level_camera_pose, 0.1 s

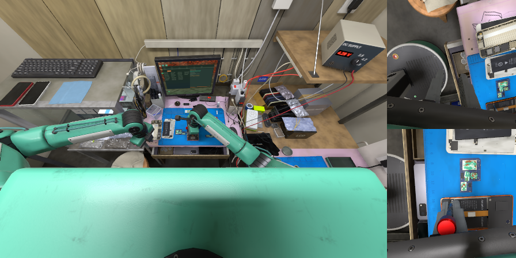R -30 703 372, -26 97 -1, -15 -3 99, 6. L -236 629 275, -1 100 0, 42 0 91, 27. Base. Head 0 60. Camera 765, 0 87 50, 100 0 0
R492676343474597499485497599006 L441657319499600500542500591027 B500500500 E500500

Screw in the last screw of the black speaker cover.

R492676343475597499485498599000
